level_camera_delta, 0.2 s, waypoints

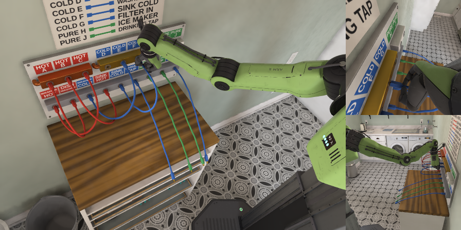R -33 760 793, -56 82 13, 80 50 33, 0, tips 17 38 106, 19 54 107, 7 45 63, -10 43 56. Base. Camera 1904, 10 80 59, 99 -13 0

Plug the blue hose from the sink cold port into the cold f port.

R492503514499500501500t505523483i506477482m500500500r500500500 B500500500
